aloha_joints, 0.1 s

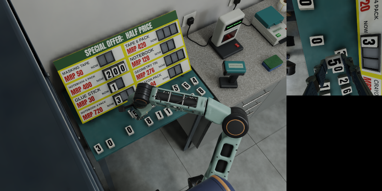R joints 47 38 97 101 -47 76 -53, 481 147 93, 21 4 -98, 93 32 21, 41. Torso joints 179. Base. Camera -84 331 1334, 45 -17 -87, -33 -94 2
[0.827, 0.668, 1.686, 1.768, -0.815, 1.334, -0.917, 0.29, 0.179, 0.000, 0.000, 0.000]

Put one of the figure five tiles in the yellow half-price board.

[0.917, 0.605, 1.745, 1.804, -0.908, 1.166, -0.844, 0.23, 0.179, 0.000, 0.000, 0.000]
